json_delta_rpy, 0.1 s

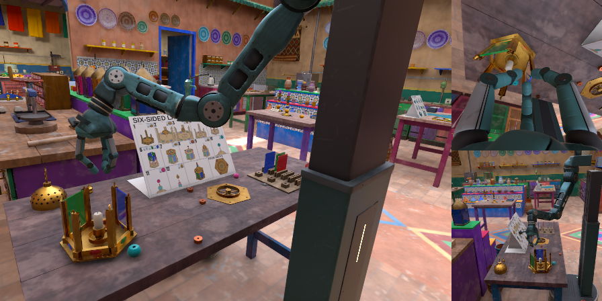R 388 379 188, -4 -3 -100, -12 -99 4, 18, tips 0 -18 152, 15 9 152, -15 9 152. Base. Camera -350 598 466, 70 -65 -29, -66 -75 6

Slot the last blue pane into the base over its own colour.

{"arm": {"position": {"x": 0.3, "y": -23.9, "z": 3.5}, "rotation": {"roll": 0.0, "pitch": -0.1, "yaw": -2.6}}}
